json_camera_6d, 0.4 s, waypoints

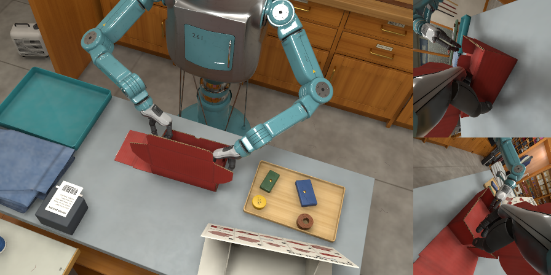R -168 -4 1517, -11 75 65, 94 29 -17, 14, tips 14 31 124, 21 60 126, 3 59 124. L 46 134 1498, -17 88 45, 95 27 -18, 22, tips 15 -28 124, 20 -65 125, 4 -65 125. Base. Camera 1337, 3 -57 -82
{"right": {"position": [-0.168, -0.004, 1.517], "rotation": [0.314, -0.591, 0.743, 0.943, 0.286, -0.170], "gripper": 0.014, "thumb": [0.014, 0.031, 0.124], "index": [0.021, 0.060, 0.126], "middle": [0.003, 0.059, 0.124]}, "left": {"position": [0.046, 0.134, 1.498], "rotation": [0.280, -0.394, 0.875, 0.945, 0.272, -0.180], "gripper": 0.022, "thumb": [0.015, -0.028, 0.124], "index": [0.020, -0.065, 0.125], "middle": [0.004, -0.065, 0.125]}, "base": [0.000, 0.000, 0.000]}

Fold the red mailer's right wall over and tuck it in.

{"right": {"position": [-0.198, -0.053, 1.495], "rotation": [0.669, -0.494, 0.555, 0.728, 0.585, -0.357], "gripper": 0.065, "thumb": [0.015, 0.002, 0.124], "index": [0.021, 0.089, 0.126], "middle": [0.004, 0.085, 0.126]}, "left": {"position": [0.049, 0.133, 1.521], "rotation": [0.329, -0.656, 0.679, 0.941, 0.290, -0.176], "gripper": 0.075, "thumb": [0.015, 0.002, 0.124], "index": [0.021, -0.097, 0.125], "middle": [0.004, -0.092, 0.125]}, "base": [0.000, 0.000, 0.000]}
